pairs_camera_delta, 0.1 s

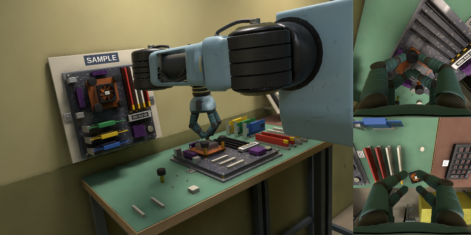R 427 -54 1040, 11 97 22, 81 -22 54, 16, tips 19 -16 131, 19 16 131, -19 16 131, -19 -17 131. L 98 56 972, 11 97 22, 92 -2 -38, 17, tips 18 17 130, 19 -17 130, -19 -4 126, -19 5 126. Base. Camera 350, -11 -97 -22

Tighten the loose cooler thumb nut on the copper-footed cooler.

R: position x=+0 y=+0 z=+0 thumb thumb_x=+0 thumb_y=+0 thumb_z=+0 index index_x=+0 index_y=+1 index_z=+0 middle middle_x=+0 middle_y=+0 middle_z=+0 ring ring_x=+0 ring_y=+1 ring_z=+0 | L: position x=-9 y=-2 z=+8 rotation rx=+5.0 ry=+40.1 rz=+9.4 grip=-15 thumb thumb_x=+0 thumb_y=-30 thumb_z=-17 index index_x=+0 index_y=+44 index_z=-33 middle middle_x=+0 middle_y=+31 middle_z=-25 ring ring_x=+0 ring_y=-31 ring_z=-24 | base forward=+0 left=+0 turn_left=+0.0
